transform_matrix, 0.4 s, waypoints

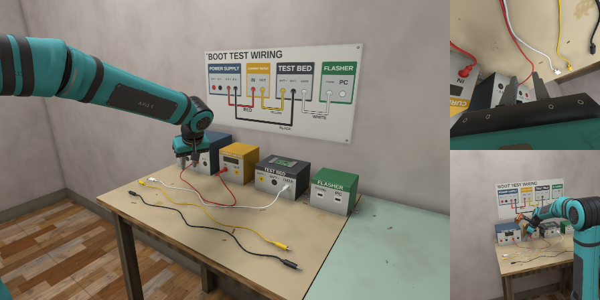R 683 81 91, 24 43 -87, -88 48 -1, 30. Camera 56 -534 439, 76 56 -33, 58 -81 -3
matrix: -0.416 -0.877 0.240 0.683 -0.765 0.480 0.429 0.081 -0.491 -0.005 -0.871 0.091; gripper: 0.030

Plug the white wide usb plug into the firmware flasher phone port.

matrix: 0.028 -0.999 -0.019 0.651 -0.868 -0.034 0.496 0.234 -0.497 0.003 -0.868 0.072
